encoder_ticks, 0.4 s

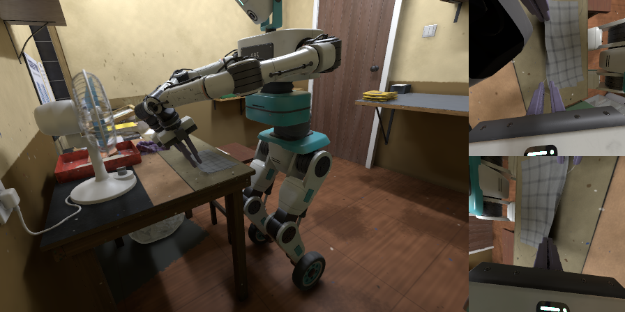R joints 77 24 -97 67 106 -98 -48, 414 -167 776, -54 0 -84, 84 1 -54, 2. L joints 82 3 -99 58 106 -91 -35, 440 2 799, -38 0 -93, -93 -1 38, 14. Torso joints 321. Base. Camera 707 748 1134, -47 -80 -38, -85 53 -6
2925,2326,943,2806,3255,929,1496,2,2984,2077,924,2710,3258,1015,1653,14,321,0,0,2048

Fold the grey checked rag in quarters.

2925,2325,943,2805,3255,928,1496,3,3010,2115,923,2810,3229,1049,1713,14,321,0,0,2048
